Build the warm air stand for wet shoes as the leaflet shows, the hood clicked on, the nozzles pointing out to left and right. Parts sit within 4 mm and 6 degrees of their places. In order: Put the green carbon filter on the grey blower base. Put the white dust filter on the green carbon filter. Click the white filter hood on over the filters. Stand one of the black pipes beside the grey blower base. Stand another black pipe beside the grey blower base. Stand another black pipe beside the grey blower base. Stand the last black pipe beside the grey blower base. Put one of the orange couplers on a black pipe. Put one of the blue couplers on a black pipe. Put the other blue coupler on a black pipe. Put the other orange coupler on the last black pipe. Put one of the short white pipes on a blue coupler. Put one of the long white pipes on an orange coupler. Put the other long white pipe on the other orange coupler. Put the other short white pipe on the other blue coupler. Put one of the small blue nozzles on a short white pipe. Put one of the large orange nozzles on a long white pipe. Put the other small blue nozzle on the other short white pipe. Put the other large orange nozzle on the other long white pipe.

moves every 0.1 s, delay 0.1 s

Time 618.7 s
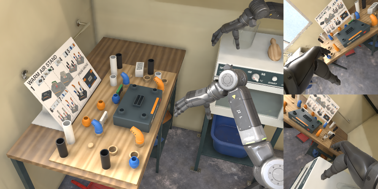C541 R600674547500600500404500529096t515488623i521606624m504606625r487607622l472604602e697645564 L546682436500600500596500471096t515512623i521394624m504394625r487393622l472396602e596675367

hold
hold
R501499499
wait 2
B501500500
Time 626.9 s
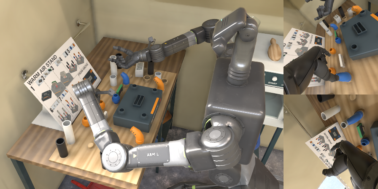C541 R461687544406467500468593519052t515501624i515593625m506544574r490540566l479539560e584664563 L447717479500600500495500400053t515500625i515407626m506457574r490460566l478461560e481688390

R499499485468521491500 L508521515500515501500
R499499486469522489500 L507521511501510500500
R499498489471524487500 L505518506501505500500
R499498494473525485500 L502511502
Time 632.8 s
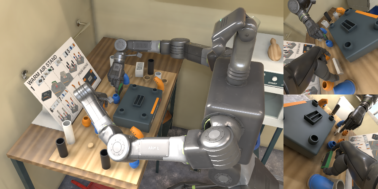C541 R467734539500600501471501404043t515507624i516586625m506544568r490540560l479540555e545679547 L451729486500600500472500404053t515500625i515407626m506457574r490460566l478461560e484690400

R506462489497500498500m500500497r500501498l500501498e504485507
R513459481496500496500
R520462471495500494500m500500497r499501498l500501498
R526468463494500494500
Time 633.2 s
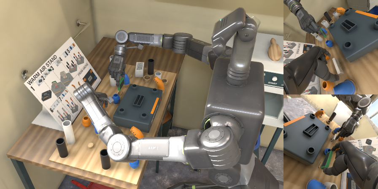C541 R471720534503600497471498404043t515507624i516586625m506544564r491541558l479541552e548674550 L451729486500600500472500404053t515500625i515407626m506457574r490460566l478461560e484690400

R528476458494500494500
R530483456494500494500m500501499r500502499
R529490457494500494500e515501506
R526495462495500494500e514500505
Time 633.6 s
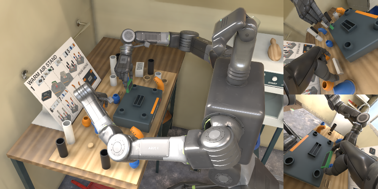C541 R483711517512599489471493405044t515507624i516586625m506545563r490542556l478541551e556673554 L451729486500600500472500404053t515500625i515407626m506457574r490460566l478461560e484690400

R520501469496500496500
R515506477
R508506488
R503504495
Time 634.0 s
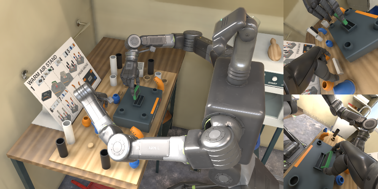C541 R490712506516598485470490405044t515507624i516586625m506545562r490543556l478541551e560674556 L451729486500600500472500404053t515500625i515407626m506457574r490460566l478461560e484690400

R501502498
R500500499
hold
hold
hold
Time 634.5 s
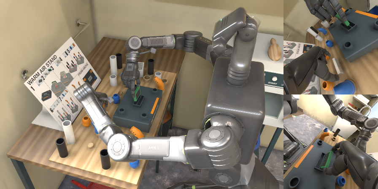C541 R491713506516597485470490405044t515507624i516586625m506545562r490543556l478541551e561675556 L451729486500600500472500404053t515500625i515407626m506457574r490460566l478461560e484690400

R500499498500500499500
R500501498499500498500
R500502498499501498500
R500503499
R501503499
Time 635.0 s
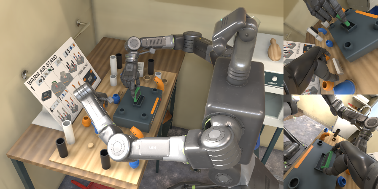C541 R491714505518597484470490405044t515507624i516586625m506545562r490543556l478541551e560675556 L451729486500600500472500404053t515500625i515407626m506457574r490460566l478461560e484690400

R501503499
R500502500
R498500500
R498499500
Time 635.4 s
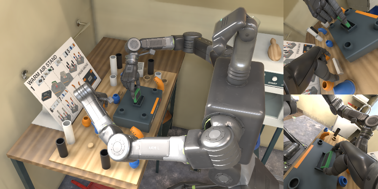C541 R490715506518597483469490405044t515507624i516586625m506545562r490543556l478541551e560676556 L451729486500600500472500404053t515500625i515407626m506457574r490460566l478461560e484690400

R500499500501500501500
R503500500501500503500
R505501499502500507500
R506502498503500509500
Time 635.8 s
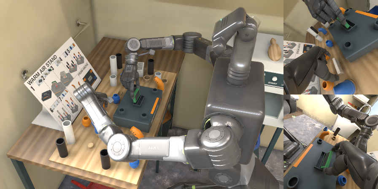C541 R490716506517597484469490405044t515507624i516586625m506545562r490543556l478541551e561676556 L451729486500600500472500404053t515500625i515407626m506457574r490460566l478461560e484690400

R507503498504500510500
R506503497505501509500
R504504497505501506500
R503504496506500503500
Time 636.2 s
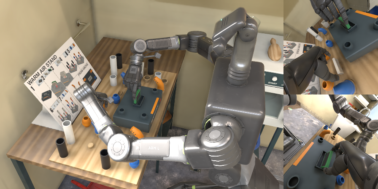C541 R492717505504599489470491405043t515507624i516587625m506545562r490543556l478541551e567676558 L451729486500600500472500404053t515500625i515407626m506457574r490460566l478461560e484690400

R502505496506500502500
R501505496506500501500
R500504496505500499500
hold
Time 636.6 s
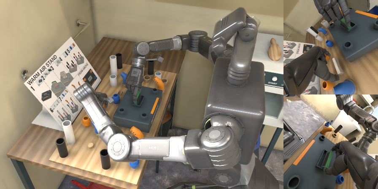C541 R492720505500600497470497405044t515507624i516587625m506545562r490543556l478541551e568675558 L451729486500600500472500404053t515500625i515407626m506457574r490460566l478461560e484690400

hold
R501499499t503526497
hold
hold
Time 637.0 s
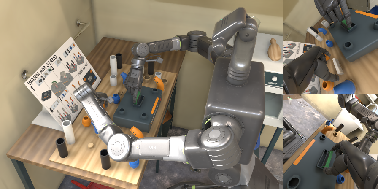C541 R492720504501600499470500404044t515507624i516586625m506545562r490543556l478541551e566675558 L451729486500600500472500404053t515500625i515407626m506457574r490460566l478461560e484690400

Rt501513499i500486499 L501503498500501500500
Rt499500500i500500501 L502508498
Rt500499500i500501500 L502515499
R501498499t500499500i501501500 L501518499t500499500i500502500
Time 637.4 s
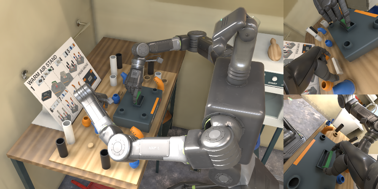C541 R492720504501600499471500404045t515506624i515587625m506545562r490543556l478541551e566675558 L451731486500600500472500404053t515500625i515407626m506457574r490460566l478461560e484690400

R500495499t500499500i500501500 L501515499t500493500i500508500
R500490499i500501500 L501508499t500490500i500511500
R500484502501501500500t500495500i500505500m500499503r500499502l500499501 L501502499500501500500t500490500i500504500
R501481507501503500500i500504500m500498507r500497503l501497503 Lt500498500i500503500
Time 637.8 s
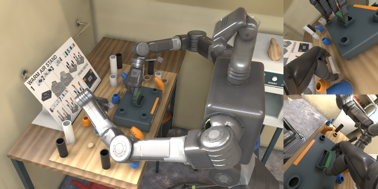C541 R492719504501600499471500404048t515505624i515590626m506545562r490543556l478541551e566675558 L451737486500600500472500404047t515496625i515412626m506457574r490460566l478461560e486692400

R502483517500508500500m500499509r500498506l500498505 Lt500489500i501513500m500500498r500500498l501500498
R502487527500513500500t500499500r500499504 Lt501480499i502523498m500500497r500500497l501500497
R502491533500517500500m500501504r500500503l500500502 Lt501476498i502525497m500500497r500500497
R502494535500519500500m500500503r500500502l501500502e523488506 Lt502474498i502526497m500500497r500500497l501500497
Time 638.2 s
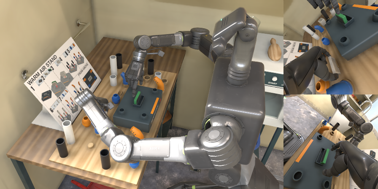C541 R492713511501600499461500408053t515500624i515594626m506543571r490540561l478539556e570672560 L451737486500600500471500404044t515494625i515414626m506457572r490460564l479461558e486692401

R502497535501519500500r500500502 L500495498t502474497m500500497r500500497
R501497535501519501500r500500502l501500502 L500489498m500500497r500500497l500500498
R501498534501519501500r500500502l500500502 L502479499m500500497r500500497l500500498
R502499534500518500500r500500502 L506472501e494490496
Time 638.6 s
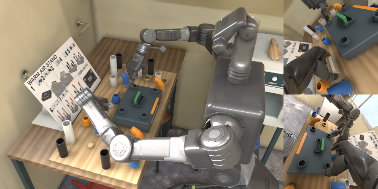C541 R493711526501600500438500422053t515500624i515594626m506543574r490540564l479539558e580668562 L451736486500600500471500404043t515494625i516415626m506457569r490460561l479461555e485692401

R502500534500518500500 L515466504502500502500m500500497r500499497l500499498
R502500535501519500500r500500501 L526463507503500503500
R502500534501519500500 L537464510504500504500
R502500534501519500500 L544466512504500505500m500499498r500499499l500499499
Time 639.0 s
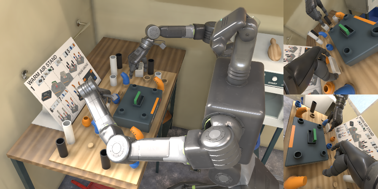C541 R493712541501600499420500441053t515500624i515594626m506543574r490540566l478539559e587666563 L457723488498600502471501404043t515494624i516414626m506457565r490459558l478460553e483690397

R502502535501518500500 L548469514505500505500
R502502535501518501500 L550471515505500504500
R502503535500519501500 L552477515505500504500m500499499r499499499l500499499
R502502535501519501500 L553482515505500505500
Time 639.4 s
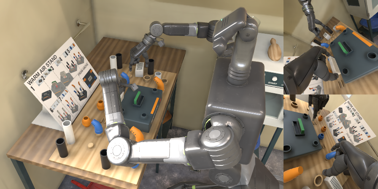C541 R493713555501600500407500463053t515500624i515594626m506543574r490540566l479539559e592664563 L475710494491599508471505404044t515494624i516414626m506456563r490459557l478459552e484691397

R502503533501519500500 L548493514505500504500
R502504533501518500500 L541503512504501503500
R501505534500518500500 L527514507502500502500
R501506533501516500500 L516518504501500501500
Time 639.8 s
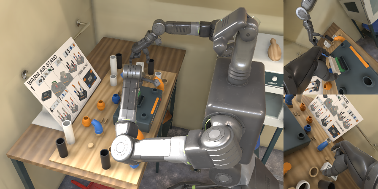C541 R494714570500600500401500490053t515500624i515594626m506543574r490540566l479539559e594664563 L494707501485598515470509405044t515494624i516414626m506455563r490458556l478458551e487694401

R501507527501511500500 L506516500
R501507520501506500500 L502509499
R501506510
R501504503 L500500499
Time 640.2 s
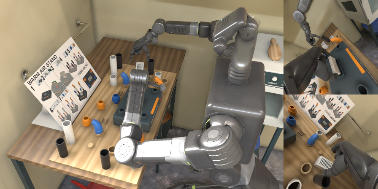C541 R494718582500600500400500506053t515500624i515594626m506543574r490540566l479539559e593665562 L498713502484597515470510405044t515494624i516414626m506455563r490458556l478458551e489698401

hold
hold
R500499498
hold
hold
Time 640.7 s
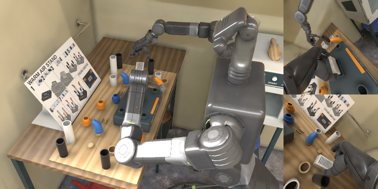C541 R494719583500600500400500507053t515500624i515594626m506543574r490540566l479539559e593665562 L498714502484597515470510405044t515494624i516414626m506455563r490458556l478458551e489698401

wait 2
Rt500499500i501502500m500500504
Rt500495500i503506500m499505523
Rt500491500i506510500m499529544
Rt500490499i507509499m500552543
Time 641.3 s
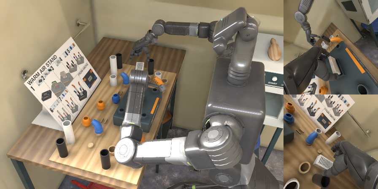C541 R494719583500600500400500507060t515497624i517598626m505545591r490540566l479539559e593665562 L498714502484597515470510405044t515494624i516414626m506455563r490458556l478458551e489698401

Rt500493499i505505499m501554525
Rm501533505
Rm501515500
hold
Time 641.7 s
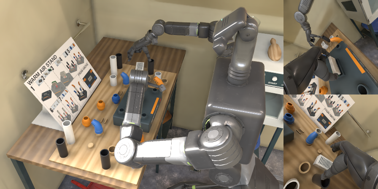C541 R494719583500600500400500507096t515488623i524606624m506602625r490540566l479539559e593665562 L498714502484597515470510405044t515494624i516414626m506455563r490458556l478458551e489698401

Rm500503500
hold
Rt500507502i500497501m500498500
Rt500513501i500492501m500492500 L501500499
Rt500515501i500489501m500488500 L501501499501499499500
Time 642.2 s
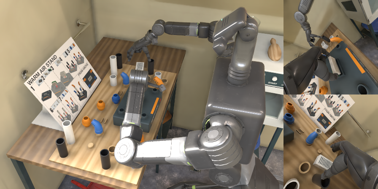C541 R494719583500600500400500507096t515492624i524604625m506605625r490540566l479539559e593665562 L498714502484597515470510405044t515494624i516414626m506455563r490458556l478458551e489698401

Rt500511500i500489500m500488500 L501502498
Rt500511500i500490500m500488500 L500503498
Rt500506500i500489500m500488500 L500503499
Rt500506500i500491500m500495500 L501503499
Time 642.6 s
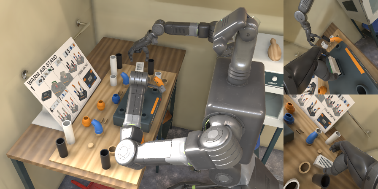C541 R494719583500600500400500507066t515508625i523589626m506589625r490540566l479539559e593665562 L498715502484598516471511405044t515494624i516414626m506455563r490458556l478458551e490699400

Ri500496500m500495500 L502501498
Rt500501500i500501500m500499500 L503500497
Rt501509499i500497499m500494499r500500499l500500499
Rt500501500i500499500m500499500r499500500l501500500 L501499497499500498500
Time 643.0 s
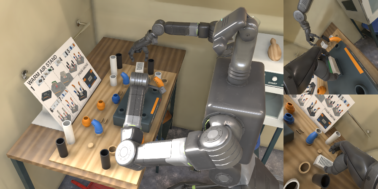C541 R494719583500600500400500507056t515512625i523583626m506583625r490540566l479539559e593665562 L498716502484597516471511405044t515494624i516414626m506455563r490458556l478458551e490700400

Rt500510499i500494499m500494499r500500498l501501499 L498500498498500495500
Rt500496500i500501500m500501500r500500501l500500501 L496501499497501492500
Rt500496500i500501500l500500501 L495503500497501491500
L495504500496500491500
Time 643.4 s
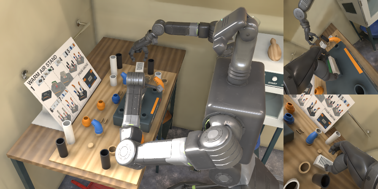C541 R494719583500600500400500507048t515516624i523580625m506579625r490540565l479539559e593665562 L498717502492599513471510405044t515493624i515414626m506455563r489458556l478458551e490700400

L496504501495500493500
L498504501494500495500e497489509
L499504502494500497500e496487509
L499504502494500499500e496487509
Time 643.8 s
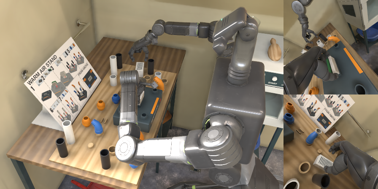C541 R494719583500600500400500507054t515513624i523581625m506581625r490540566l479539560e593665562 L497719502502600506472506404044t515493624i515414626m506455563r489458556l478458551e490698403

L501505501495500501500e498489509
L501503501496500501500e498491506
hold
hold
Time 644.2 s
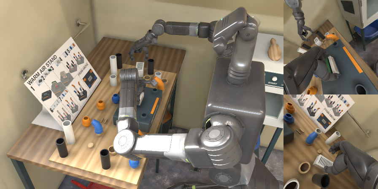C541 R494719583500600500400500507054t515513624i523581625m506581625r490540566l479539560e593665562 L496721503502600500472500404044t515493624i515414626m506455563r489458556l478458551e488693406

hold
R501502498 Lt501481499i501520498r500499500
R502508498 Lt500494500i500507500e497494500
R502519498499500500500 Lt500501500i500499500r500501500
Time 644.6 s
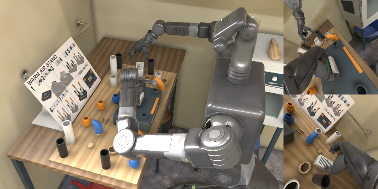C541 R494720582500600500400500507054t515513624i523581625m506581625r490540566l479539560e593665562 L496721503502600500472500404044t515494624i515414626m506455563r490457556l478458551e488693406

R501527498e497503500 L500498499t500501500r500501500e495491499
R500531498 L501495499t500501500i500498500e494490499
R500528498t500503500i500497500m500498500 L500490498t500502500i500498500e493486499
R501520499t500509500i500492500m500492500 L499485495500499500500t500505500i500495500m500501502r500500501l500501501e492483497
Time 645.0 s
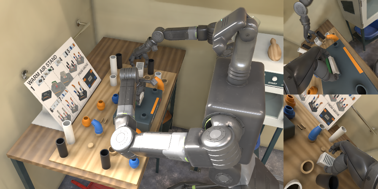C541 R494732582500600499400500507053t515513624i523581625m506581625r490540566l479539560e592667562 L497720503502600499472500404048t515496624i515411626m506455563r490458556l478458551e486689405

R501510499t500512500i500488500m500489500 L497481491500498500500t500504500m500501505r500502503e489480493
R501503498t500511500i500489500m500489500 L494482482500493500500m500500506r500501506l500501504e488485484
R501502498t501512498i499496499m500497499r500500499l500500499 L489486473500488500500m500500506r500501504l501503504
Rt502527492i499490497m500491496r500500497l500500497 L486490467500484500500m500500506r500500503l501502505
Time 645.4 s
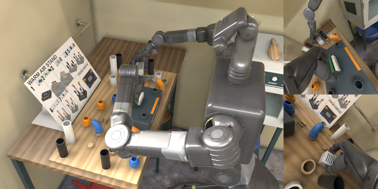C541 R494735582500600499400500507042t515517625i524574626m506574626r490540566l479539560e591668562 L495713498501600499478500402054t515500624i515407626m506456568r490460560l478459554e482683401

Rt504539486i498484495m500485494l501500497 L485494466500482500500m500501505r500500502l501501504
Rt504537488r500500497 L485496465500481500500r500500502
Rt504538487i498480495m499481494r500500497l501501497 L485497465500481500500r500500502e497507468
R501497499r500500497 L485498465500481501500r500500502l500500501e499508469
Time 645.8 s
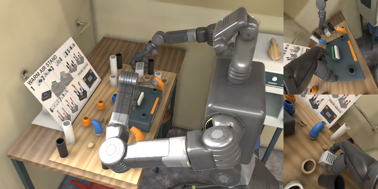C541 R494736582500600500400500507040t515520624i524575625m507575625r490540563l479539557e591668562 L488711485501600500504500400053t515500624i515407626m506457574r490460563l478461558e478683387

R501492498r500500497l500500498 L485499465500481501500r500500502
R500482498r500500497l500500498 L485499465499481500500
R500472496 L485500464499481500500r500500501
R500466487500502500500 L486500465500482500500
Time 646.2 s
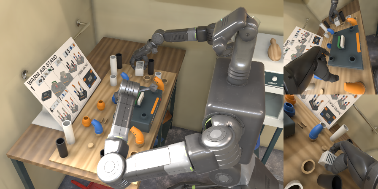C541 R494732582500600499400500507040t515519624i524575625m506575625r490540559l479540553e591667562 L482711471501600500531500405053t515500624i515407626m506457574r490460565l478461559e478686374

R500465476500503500500r500501498l500501498 L486501464500482500500
R499467463499503499500 L485501464500481500500
R499471455499504499500 L485502465499481500500
R498476450499504499500r499501499l500501499 L485502466499481500500
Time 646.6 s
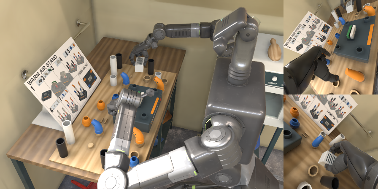C541 R494719571501600499401501510040t515520624i524575625m506575625r490541557l478541551e595663562 L476712456501600501555500416053t515500624i515407626m506457574r490460566l478461559e480687361

R498479448499504499500 L486502466500481501500
R498482447498504498500 L485502465500481501500
R499484446498504498500r500502500 L485503464500481500500
R498486446498504499500 L485504464499481500500e507497476
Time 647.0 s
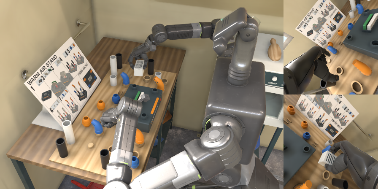C541 R493711550502600497401503517040t515520624i524575625m506575625r490541556l478542551e594662563 L470713443500600501575501434053t515500624i515407626m506457574r490460566l478461559e483688351

R498488446499504499500 L486505465499482500500
R498490446499504499500 L485504466499483500500
R498490445498504498500e469505499 L486506467500484500500
R498491445498504498500 L488507472500489500500
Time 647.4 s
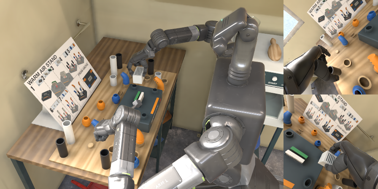C541 R493707529503600495403504522040t515520624i524575625m506575625r490543556l478542551e586665563 L464715429500600500589500455053t515500624i515407626m506457574r490460566l478461559e486687341

R498493446499504498500 L491508478500495501500
R499496450499504499500 L495507488
R499497457499503499500 L498505495
R499501467 L500502500
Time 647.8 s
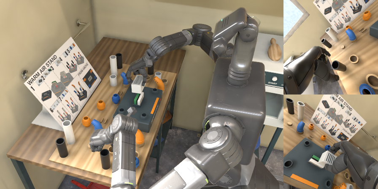C541 R492704507505600493404506528040t515520624i524575625m506575625r490543556l478542551e571668560 L461718421499600501592501461053t515500624i515407626m506457574r490460566l478461559e490687334

R500503477
R501504488
R501504496
hold
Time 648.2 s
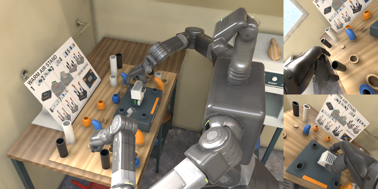C541 R492706499505600493404507528040t515520624i524575625m506575625r490543556l478542551e562670557 L460719421499600500592501461053t515500624i515407626m506457574r490460566l478461559e491687334

hold
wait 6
Li500499500m500500501
Lt500503500i502496500m499499512
Lt500507500i505492500m499485535
